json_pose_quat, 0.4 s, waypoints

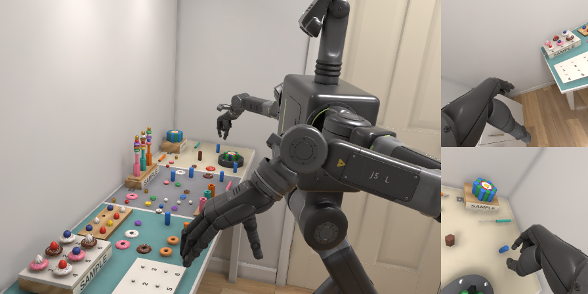R 154 -849 896, 0 1 -100, 48 -88 -1, 10, tips 15 29 124, 16 65 125, 6 43 74, -10 40 66, -21 39 59. L 276 438 1113, 0 0 -100, -100 0 0, 96, tips 15 12 123, 21 -106 124, 4 -106 125, -13 -107 122, -28 -104 102. Base. Camera 354 1010 1503, -10 -94 -33, -99 8 7
{"right": {"position": [0.154, -0.849, 0.896], "rotation": [0.003, -0.969, -0.247, -0.003], "gripper": 0.010, "thumb": [0.015, 0.029, 0.124], "index": [0.016, 0.065, 0.125], "middle": [0.006, 0.043, 0.074], "ring": [-0.010, 0.040, 0.066], "little": [-0.021, 0.039, 0.059]}, "left": {"position": [0.276, 0.438, 1.113], "rotation": [0.001, -0.707, 0.707, 0.001], "gripper": 0.096, "thumb": [0.015, 0.012, 0.123], "index": [0.021, -0.106, 0.124], "middle": [0.004, -0.106, 0.125], "ring": [-0.013, -0.107, 0.122], "little": [-0.028, -0.104, 0.102]}, "base": [0.000, 0.000, 0.000]}

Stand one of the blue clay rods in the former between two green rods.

{"right": {"position": [0.162, -0.870, 0.881], "rotation": [-0.001, -0.993, -0.119, -0.001], "index": [0.015, 0.065, 0.125]}, "left": {"rotation": [0.000, -0.707, 0.707, 0.000]}}
